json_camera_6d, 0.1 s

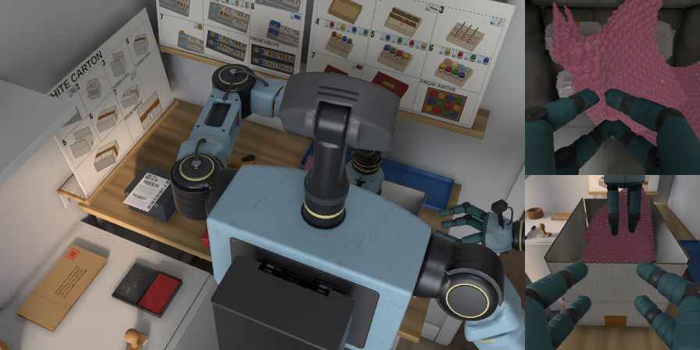R 382 115 1129, -86 -3 51, 39 -68 62, 43, tips 19 -30 131, 19 30 131, -19 30 131, -19 -30 131. L 217 66 1216, 1 65 76, -91 -30 27, 3, tips 19 0 126, 19 -19 129, -19 -5 131, -19 4 131. Base. Camera 1993, -1 -68 -74
{"right": {"position": [0.382, 0.115, 1.129], "rotation": [-0.327, -0.732, -0.598, 0.387, -0.681, 0.622], "gripper": 0.043, "thumb": [0.019, -0.030, 0.131], "index": [0.019, 0.030, 0.131], "middle": [-0.019, 0.030, 0.131], "ring": [-0.019, -0.030, 0.131]}, "left": {"position": [0.217, 0.066, 1.216], "rotation": [-0.409, 0.699, -0.587, -0.913, -0.303, 0.275], "gripper": 0.003, "thumb": [0.019, 0.000, 0.126], "index": [0.019, -0.019, 0.129], "middle": [-0.019, -0.005, 0.131], "ring": [-0.019, 0.004, 0.131]}, "base": [0.000, 0.000, 0.000]}

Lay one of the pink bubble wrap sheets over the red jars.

{"right": {"position": [0.382, 0.116, 1.129], "rotation": [-0.327, -0.731, -0.599, 0.386, -0.681, 0.622], "gripper": 0.043, "thumb": [0.019, -0.030, 0.131], "index": [0.019, 0.030, 0.131], "middle": [-0.019, 0.030, 0.131], "ring": [-0.019, -0.030, 0.131]}, "left": {"position": [0.217, 0.105, 1.257], "rotation": [-0.409, 0.687, -0.600, -0.912, -0.299, 0.280], "gripper": 0.000, "thumb": [0.019, -0.021, 0.111], "index": [0.019, 0.020, 0.104], "middle": [-0.019, 0.038, 0.090], "ring": [-0.019, -0.038, 0.090]}, "base": [0.000, 0.000, 0.000]}
